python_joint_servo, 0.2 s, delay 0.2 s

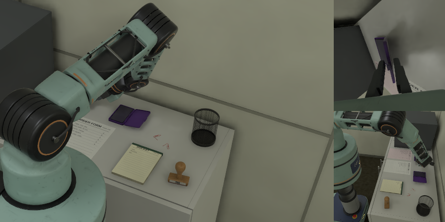R joints 16 76 28 83 37 35 -40, 621 197 30, 0 74 -68, 0 -68 -74, 18. Torso joints 252. Camera -724 -554 1191, 75 26 -62, 39 -92 9
arm.servo_j([0.279, 1.328, 0.482, 1.455, 0.650, 0.610, -0.704])
arm.gripper.move(0.018)
torso.move(0.252)

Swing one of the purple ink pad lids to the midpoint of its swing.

arm.servo_j([0.274, 1.334, 0.484, 1.452, 0.651, 0.604, -0.704])
